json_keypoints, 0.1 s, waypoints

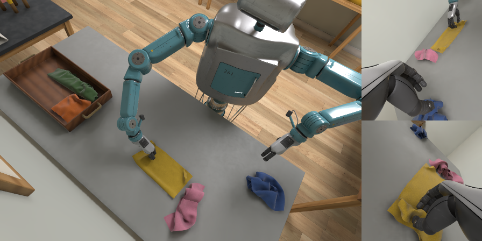R 545 -304 814, 0 0 -100, 41 91 0, 19, tips 16 34 122, 21 66 124, 4 70 124. L 438 224 1011, 0 1 -100, -81 58 1, 34, tips 15 -23 125, 21 -72 126, 4 -71 125. Base. Camera 853 -157 1792, -49 -4 -87, -29 95 12
{"right": {"points": [545.8, -304.1, 934.4, 537.2, -321.8, 814.4, 553.5, -286.1, 814.4], "thumb": [15.8, 33.9, 121.8], "index": [20.5, 66.4, 124.2], "middle": [3.7, 69.8, 123.7]}, "left": {"points": [438.3, 222.9, 1131.3, 416.2, 239.5, 1011.5, 460.1, 208.3, 1011.2], "thumb": [14.7, -22.7, 124.6], "index": [21.0, -71.5, 125.5], "middle": [4.0, -71.4, 125.5]}, "base": [0.0, 0.0, 0.000]}

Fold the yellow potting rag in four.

{"right": {"points": [544.5, -304.8, 930.9, 538.2, -317.2, 811.0, 549.8, -292.5, 810.9], "thumb": [16.5, 40.5, 120.7], "index": [20.6, 60.4, 123.2], "middle": [4.3, 63.8, 123.7]}, "left": {"points": [438.4, 222.6, 1131.6, 416.3, 239.3, 1011.8, 460.3, 208.0, 1011.5], "thumb": [14.8, -22.4, 124.6]}, "base": [0.0, 0.0, 0.001]}
